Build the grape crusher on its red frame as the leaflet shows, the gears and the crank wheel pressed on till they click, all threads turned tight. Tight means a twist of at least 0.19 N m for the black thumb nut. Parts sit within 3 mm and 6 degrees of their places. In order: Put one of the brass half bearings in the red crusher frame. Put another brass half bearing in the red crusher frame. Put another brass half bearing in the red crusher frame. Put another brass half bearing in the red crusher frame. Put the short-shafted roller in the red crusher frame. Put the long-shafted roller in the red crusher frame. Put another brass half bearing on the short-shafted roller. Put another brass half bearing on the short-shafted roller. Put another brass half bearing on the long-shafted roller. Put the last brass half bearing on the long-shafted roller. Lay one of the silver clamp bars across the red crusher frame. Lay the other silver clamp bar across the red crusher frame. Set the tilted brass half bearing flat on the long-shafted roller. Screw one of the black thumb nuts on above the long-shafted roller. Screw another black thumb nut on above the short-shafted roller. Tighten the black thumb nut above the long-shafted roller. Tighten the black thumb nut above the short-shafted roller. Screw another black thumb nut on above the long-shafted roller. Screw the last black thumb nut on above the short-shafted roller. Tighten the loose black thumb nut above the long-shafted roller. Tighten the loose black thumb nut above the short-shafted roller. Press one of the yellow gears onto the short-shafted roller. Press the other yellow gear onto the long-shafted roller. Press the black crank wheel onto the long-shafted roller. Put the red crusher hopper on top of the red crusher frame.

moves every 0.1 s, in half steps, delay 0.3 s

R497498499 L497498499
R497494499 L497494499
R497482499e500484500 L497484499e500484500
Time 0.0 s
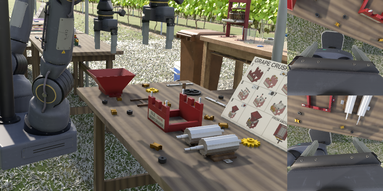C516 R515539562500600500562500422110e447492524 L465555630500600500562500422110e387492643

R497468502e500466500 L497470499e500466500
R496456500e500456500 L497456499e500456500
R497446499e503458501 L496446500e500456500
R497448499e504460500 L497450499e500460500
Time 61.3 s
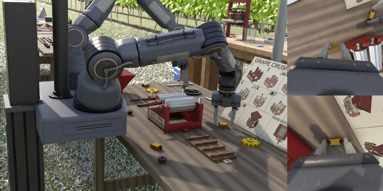C516 R588622603500600500599500487054e555528540 L553595651526596493496494400037e481482651

R497498499 L500560496502514489500
L500536496501506494500
L498518497
hold
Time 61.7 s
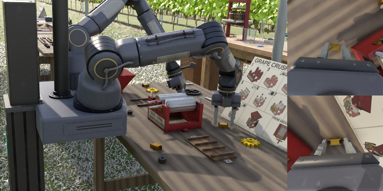C516 R588622603500600500599500487054e555528540 L554617652537592489474499403037e488496663

hold
hold
L499502498
L499508498
L499508498
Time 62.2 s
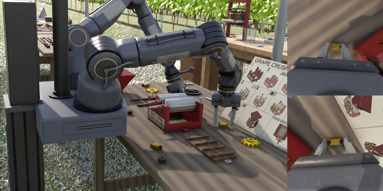C516 R588622603500600500599500487054e555528540 L554620652538592489473500404037e490500664

L500506500
L500504500
hold
hold
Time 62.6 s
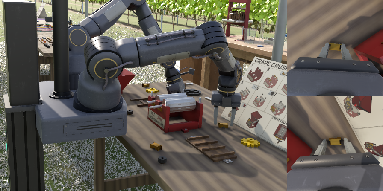C516 R588622603500600500599500487054e555528541 L554622651538592489473500404037e491501664

hold
hold
L498500497
hold
hold
hold
L499500498502500499517
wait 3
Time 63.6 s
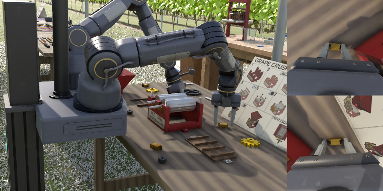C516 R588622603500600500599500487054e555528541 L554622651538592489473500404037e491501664

L499500498
hold
L494492499
L491480501
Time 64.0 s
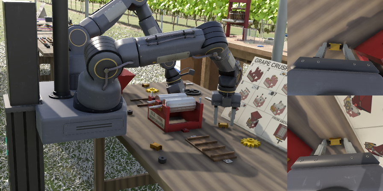C516 R588622603500600500599500487054e555528541 L554623651539592489473500404054e492501664

L485458502500500504500
L479436504503502512500
L483420504507502526500
L492412503512500542500
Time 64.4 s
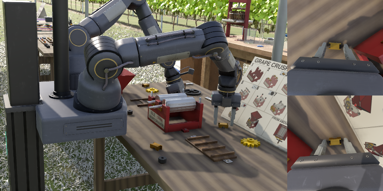C516 R588622603500600500599500487054e555528540 L553621651539592490473501404054e491500663

L505444497513500546500
L519508493510500538500
L519548493507500526500
L508546497504500514500
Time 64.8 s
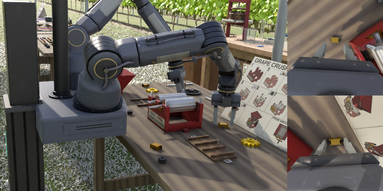C516 R588621603500600500599500487054e555528541 L550605652521598494472500404054e486489656

L499528498
hold
hold
L498498501
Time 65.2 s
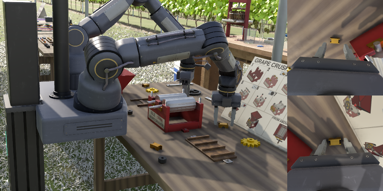C516 R588622603500600500599500487054e555528541 L554610651500600500472500404054e497497650

hold
hold
L497508499
L497518499
L498532501
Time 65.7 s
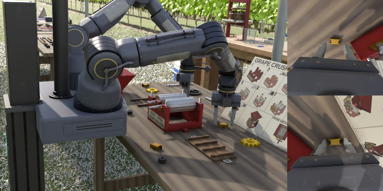C516 R588622603500600500599500487054e555528540 L554612651500600500472500404054e498498650

L498540501502498499500
L498536501
L499524498
L497510499
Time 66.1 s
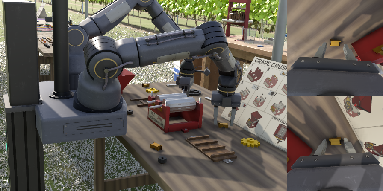C516 R588622603500600500599500487054e555528540 L554617652500600500472500404054e499500650

L497502499
hold
hold
L499498498500500500460
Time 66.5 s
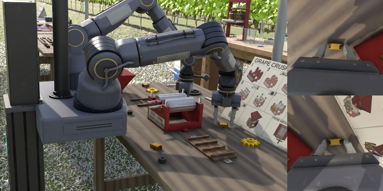C516 R588622603500600500599500487054e555528540 L554622652500600501473501404054e502503650

L499498498500500500460
L499498498500500500460
hold
L497498499500500500460
L497500499500500500490
L498492501500500500490
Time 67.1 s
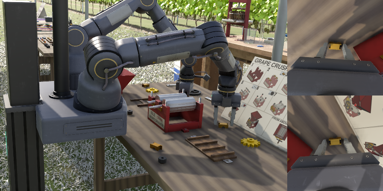C516 R588622603500600500599500487054e555528540 L554622651500600501473501404040e502504649

L498478501500500500490
L499454498500494500500
L499430498500486500500
L497406499500478500500
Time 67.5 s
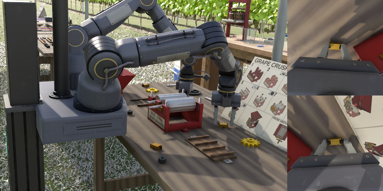C516 R588622603500600500599500487054e555528540 L554621652500600501473501404037e502503650

L498384497500470500500
L497378481500462500500
L496384453500454500500
L494416421500454500500
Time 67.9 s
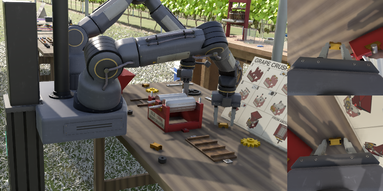C516 R588622603500600500599500487054e555528540 L554604652500600501486501401037e496494648

L492458391500458500500
L492498391498462501500
L493526419498468501500
L494540454500478500500
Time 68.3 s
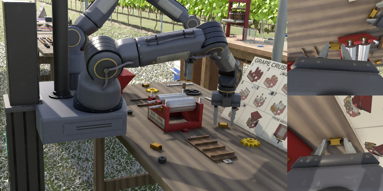C516 R588622603500600500599500487054e555528540 L553582639500600501519500402037e487481639

L497538481500490500500
L498526497
hold
L498500501
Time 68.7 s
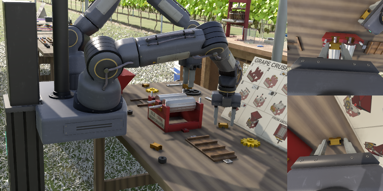C516 R588622603500600500599500487054e555528541 L552588623500600501538501408037e490481629

hold
hold
L498502501501500497500
L499506503
L499510503
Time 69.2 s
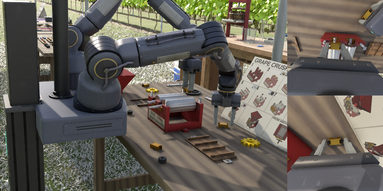C516 R588622603500600500599500487054e555528541 L552591623499600500539500408037e491482628

L500514500
L499514498
L497512499
L497508499
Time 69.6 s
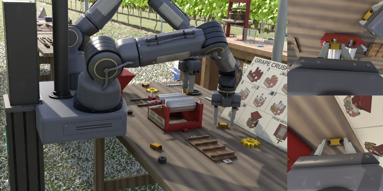C516 R588622603500600500599500487054e555528541 L552593624500600500539500408037e492483628

L498506501
L498506501
L497506499
L497508499
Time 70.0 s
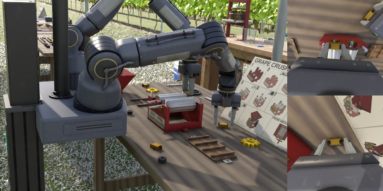C516 R588622603500600500599500487054e555528541 L552596624500600500539500408037e493484628

L497510499
hold
hold
hold
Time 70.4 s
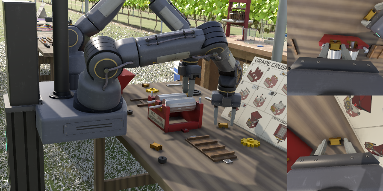C516 R588622603500600500599500487054e555528541 L552597624501600500539500408037e494485628

hold
hold
L498498501
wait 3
R497498499500500500460 L497498499502500499510
R497498499500500500460 L497498499502500499507
R497498499500500500460
R500498500500500500460
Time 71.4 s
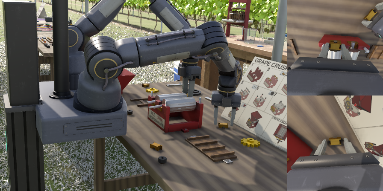C516 R588622603500600500599500487054e555528541 L552598624501600501539500408037e495486628

R500498500500500500490
R497498499500500500490
R497490499500500500490 L498490501
R497476499 L498474501
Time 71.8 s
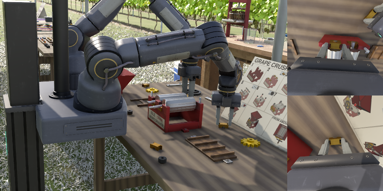C516 R588622603500600500599500487037e555528541 L552598624501600501539501408044e494485628

R498450501500502500500 L497450499500504500500
R497424499500506500500 L496424500500508500500
R487400501500510500500e488448484 L473418517500510500500
R467384504500512500500e482436483 L436432545500514500500
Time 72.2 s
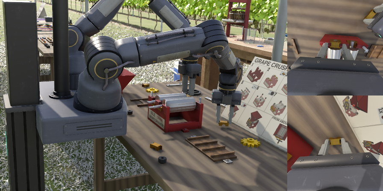C516 R588618603500600500599500486037e555527540 L552594624501600501538501408044e493484628

R440382507500514500500e473424484 L406458569498516501500
R415390512500514500500e467422485 L392486580498516501500
R400402511498514501500 L387506584500514500500
R392408512498516501500 L386512585501512502500
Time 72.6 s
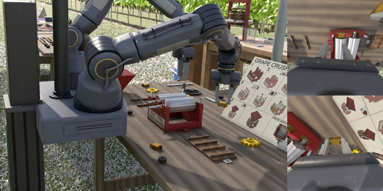C516 R583596604500600501598500479037e552515537 L544579630501600501530500404044e481475632

R382428511498516501500 L387512584501514502500
R372454515500516500500 L387512584501514502500
R363486516501516502500e469464510 L386512585500512500500
R367518514499516503500e479480523 L388512581500512500500
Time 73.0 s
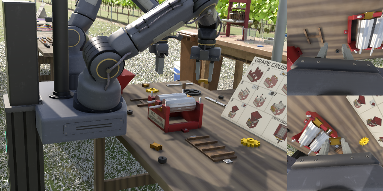C516 R562575606500600500595500468037e543497534 L519580649501600500519500402044e463469643

R383536513501514502500e484490534 L391512582501514502500
R398538511500510500500e489494538 L389512583501514502500
R422530507500508500500 L390512580501514502500
R446522504501506502500 L388512581501514502500
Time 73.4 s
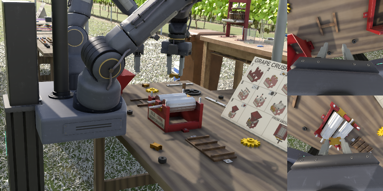C516 R533574610500600500590500456037e535488536 L495583668501600500509500400044e446466650

R469512500501504502500 L387512584501514502500
L391510582501512502500
R497500499 L391510582501514502500
R499498498 L391512582500514500500
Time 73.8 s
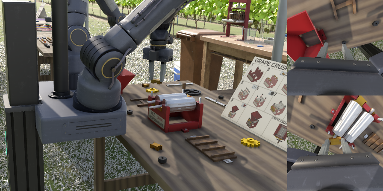C516 R518581612500600500587500451037e533487543 L470586686500600500499500400044e435466652

L389512583500514500500
L388510581503514501500
L395510574503514501500
L412508563501512502500
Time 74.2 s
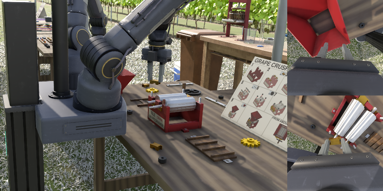C516 R517581612500600500587500451037e533487544 L446589705501600499490499401044e433468657

L434506549501508502500
L453504535501506502500
L471502518
L489500505
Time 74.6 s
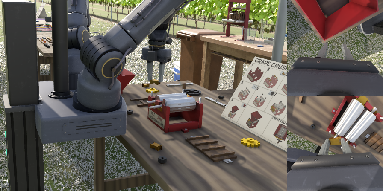C516 R517581612500600500587500451037e533486544 L425591721500600500481500402044e433474667

hold
hold
hold
hold
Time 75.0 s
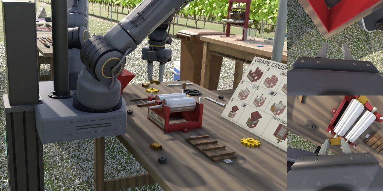C516 R517581612500600500587500451037e533486544 L421592725500600500479500402044e432477671

L500498496
R500500496
hold
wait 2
B500502497
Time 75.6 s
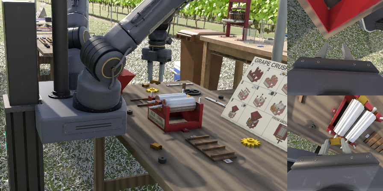C516 R517581612500600500587500451037e533486544 L421592725499600500479500402044e432477671

B499507488
L499498498 B499514476
B499521464
R498498501 B498527453
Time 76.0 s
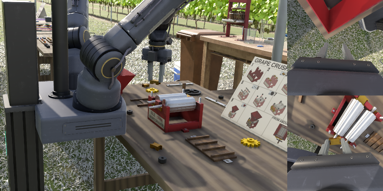C516 R517581612500600500587500450037e532486543 L422592725499600500478500402044e432477671

B498532443
B498537435
B498541429
B499542427
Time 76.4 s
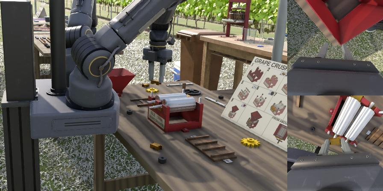C516 R518581611500600500580500440037e526487542 L437592735499600500466500406044e439477679

B499543425
B499543425
B498540429
B498538433
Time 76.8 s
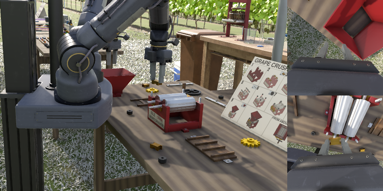C516 R519581610500600500565500424037e512487540 L466592749499600500447500415044e456477692

B498535440
B499529450
B499522461
B499516472
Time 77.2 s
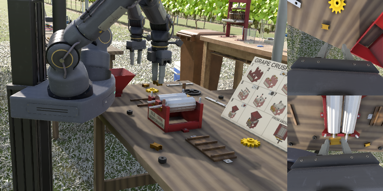C516 R519581608500600500548500412037e498487542 L498592755499600500430500429044e477477702

B499508485
hold
hold
hold
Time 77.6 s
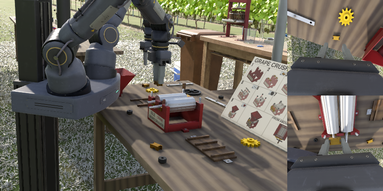C516 R520581607500600500538500408037e490486544 L514592756499600500423500437044e489477706

hold
R495500510 L493508504500500500510
R490506518500498500500 L487520506
R489526519500496500500 L479540511500498500500
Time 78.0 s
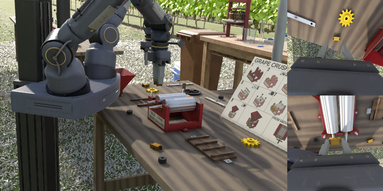C516 R520581607500600500538500407037e489486544 L514592755499600500422500437044e490477706

R491544515500496500500 L472556516
R494544509 L475564513499498498500
R497530502 L484562508501498497500
R498514497 L490548504502498499500
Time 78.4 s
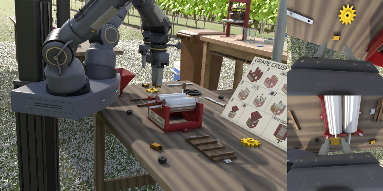C516 R518585611500600500540500408037e491488547 L511598758499600500423499436054e491480709

L496530500
L499512498
R497498499500498500500
hold
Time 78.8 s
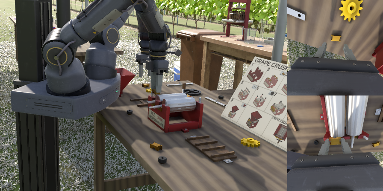C516 R518591612500600500540500408037e495490549 L509611760500600500424500435054e495487716

hold
R495500489501502497500 L500506496
R495502482501504494500 L500518493
R498504485 L501532487500502500500
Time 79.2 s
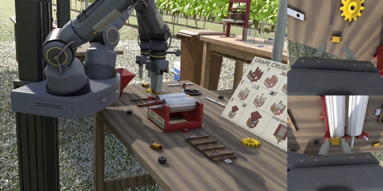C516 R518591612499600500541500409037e495490549 L509612759500600500424500435054e495488717

R498504494 L503540486
R499510498 L502536492
R497514499 L500524496
R496514498 L497510499
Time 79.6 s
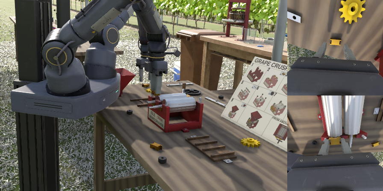C516 R518592609502600501539500408037e493489548 L509617758500600500423500436054e497491718

R496520498
R498522497
R498524497
R499524498
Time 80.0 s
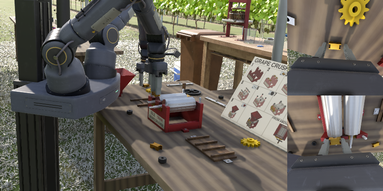C516 R518593609503600500539499408037e494489549 L509622757500600500423500436054e499494721

R499528498
R499530498
R502532499e519524500
R502532499e519524500
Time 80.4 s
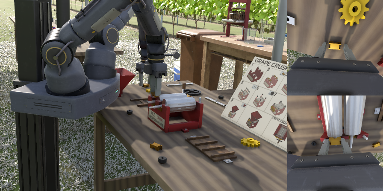C516 R518594609503600500539499408037e494490549 L509622757500600500423500436054e499495721

R502528499
L502498499
hold
hold
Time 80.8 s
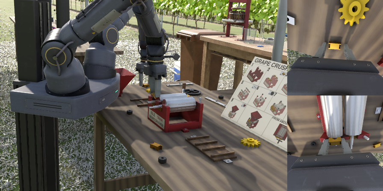C516 R517595609503600500539499408038e495491549 L509622757500600500423500436054e499495721

hold
L502498499
hold
L502498499
